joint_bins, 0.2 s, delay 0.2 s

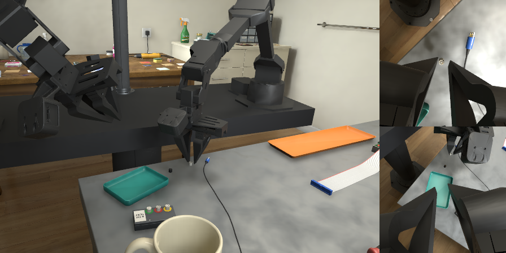R joints 28 22 87 43 72 47, 410 -138 158, -25 60 -76, 61 70 36, 17. L joints 55 42 72 0 66 4, 355 45 19, 0 0 -100, 78 62 0, 16. Camera 900 -210 337, -85 38 -37, 40 92 4

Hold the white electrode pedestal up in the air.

128 128 128 128 128 128 67 128 128 128 129 127 128 62
